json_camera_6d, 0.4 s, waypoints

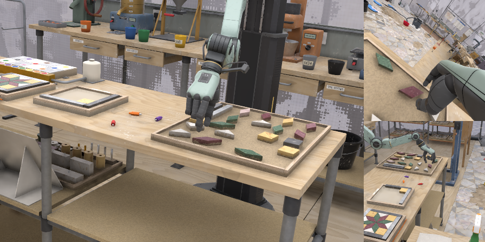R 67 9 1497, -9 95 30, -41 23 -88, 25, tips 19 25 148, 20 86 150, 8 52 90, -13 48 80. Base. Camera 535, 8 -95 -31
{"arm": {"position": [0.067, 0.009, 1.497], "rotation": [0.905, 0.203, -0.373, -0.415, 0.234, -0.879], "gripper": 0.025, "thumb": [0.019, 0.025, 0.148], "index": [0.020, 0.086, 0.150], "middle": [0.008, 0.052, 0.090], "ring": [-0.013, 0.048, 0.080]}, "base": [0.000, 0.000, 0.000]}

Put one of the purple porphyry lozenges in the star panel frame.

{"arm": {"position": [0.081, 0.019, 1.488], "rotation": [0.928, 0.181, -0.326, -0.362, 0.231, -0.903], "gripper": 0.025, "thumb": [0.019, 0.025, 0.148], "index": [0.019, 0.087, 0.150], "middle": [0.008, 0.052, 0.090], "ring": [-0.013, 0.048, 0.080]}, "base": [0.000, 0.000, -0.001]}
